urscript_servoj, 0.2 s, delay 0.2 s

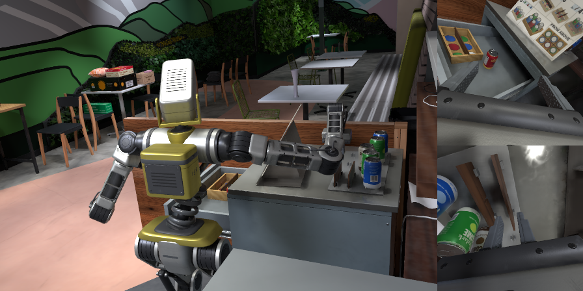R joints 43 68 -20 86 69 -103 8, 449 -500 351, 17 -2 -99, 9 100 0, 26. L joints -26 24 32 135 92 -70 145, 337 230 321, 60 -73 -33, -69 -68 25, 110. Torso joints 370. Base. Camera -1159 -651 950, 87 37 -31, 36 -93 -10
servoj([0.7537, 1.1849, -0.3515, 1.4976, 1.2056, -1.8004, 0.1437]) # right
rq_move(195) # right
servoj([-0.4509, 0.4142, 0.5516, 2.3485, 1.6042, -1.2170, 2.5241]) # left
rq_move(0) # left
set_torso([0.370])
set_base([0.000, 0.000, 0.0000])

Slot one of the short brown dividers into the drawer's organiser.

servoj([0.6704, 1.1640, -0.3635, 1.4611, 1.1804, -1.6932, 0.1136]) # right
set_base([0.000, 0.000, 0.0002])
